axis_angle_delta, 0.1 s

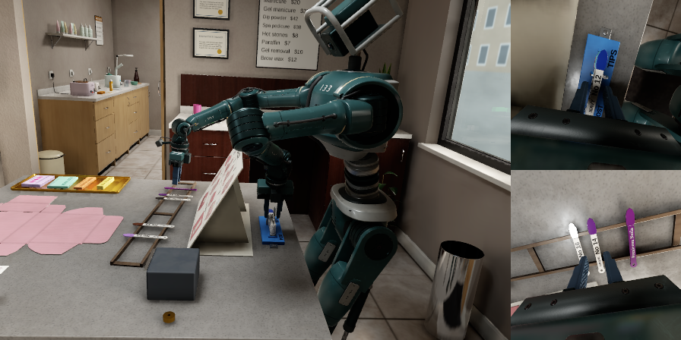R 597 -272 79, 10 -2 -100, -9 -100 1, 29. L 244 4 65, 0 -28 -96, -100 0 0, 28. Base. Camera 375 1177 547, -6 -96 -28, -100 4 5

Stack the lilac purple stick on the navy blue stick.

left position: 0.0 0.0 1.3; rotation: 0.02 0.02 1.00 0.3
base: 0.0 0.0 0.0
